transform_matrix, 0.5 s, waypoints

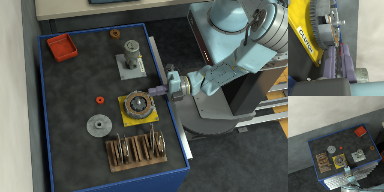R 437 279 42, 99 -1 -11, 11 5 99, 8. Camera 653 800 935, -18 -49 -85, -97 23 7
matrix: 0.001 0.113 0.994 0.437 0.999 0.054 -0.007 0.279 -0.054 0.992 -0.113 0.042; gripper: 0.008

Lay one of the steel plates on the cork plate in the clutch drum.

matrix: 0.033 0.271 0.962 0.423 0.998 0.040 -0.046 0.280 -0.051 0.962 -0.270 0.063; gripper: 0.009
